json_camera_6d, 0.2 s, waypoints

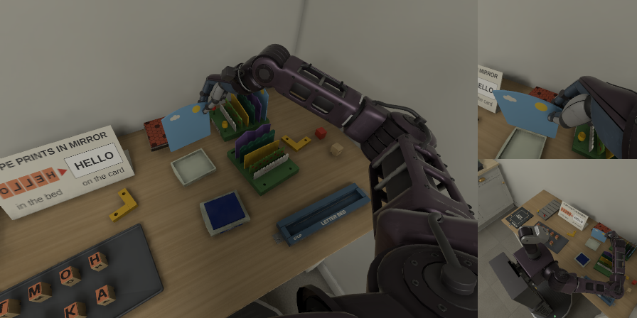R -85 -127 570, -52 69 50, -48 -72 50, 0, tips 12 33 105, 20 43 105, 4 44 105, -9 36 47, -19 35 42. Base. Camera 553, 0 -61 -79
{"arm": {"position": [-0.085, -0.127, 0.570], "rotation": [-0.703, -0.022, -0.711, -0.482, -0.720, 0.500], "gripper": 0.000, "thumb": [0.012, 0.033, 0.105], "index": [0.020, 0.043, 0.105], "middle": [0.004, 0.044, 0.105], "ring": [-0.009, 0.036, 0.047], "little": [-0.019, 0.035, 0.042]}, "base": [0.000, 0.000, 0.000]}

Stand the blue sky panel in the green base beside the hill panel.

{"arm": {"position": [-0.084, -0.127, 0.570], "rotation": [-0.703, -0.022, -0.711, -0.482, -0.720, 0.499], "gripper": 0.000, "thumb": [0.015, 0.048, 0.099], "index": [0.018, 0.035, 0.102], "middle": [0.004, 0.038, 0.102], "ring": [-0.009, 0.036, 0.046], "little": [-0.018, 0.035, 0.042]}, "base": [0.002, -0.017, 0.000]}
